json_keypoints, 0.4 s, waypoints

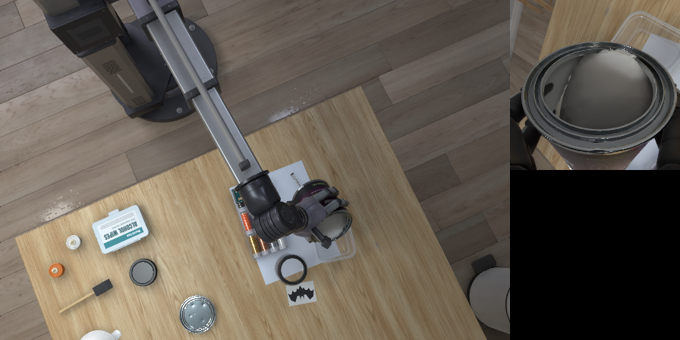R 260 -871 868, 55 -11 -83, -78 -42 -46, 94, tips 18 -52 147, 18 58 148, -18 60 147, -18 -54 147. Camera 75 -877 2164, 5 14 -99, 91 -41 -1
{"arm": {"points": [193.6, -857.1, 967.4, 304.2, -846.7, 894.5, 215.3, -895.1, 841.9], "thumb": [18.2, -52.2, 147.1], "index": [18.4, 57.9, 148.3], "middle": [-18.4, 59.7, 147.0], "ring": [-18.4, -54.4, 146.6]}}

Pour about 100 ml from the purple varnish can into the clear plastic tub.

{"arm": {"points": [193.8, -862.9, 967.1, 298.1, -851.5, 890.6, 220.4, -891.0, 843.2], "thumb": [18.4, -26.3, 145.8], "index": [18.4, 18.7, 147.4], "middle": [-18.4, 13.0, 143.7], "ring": [-18.4, -8.2, 139.6]}}
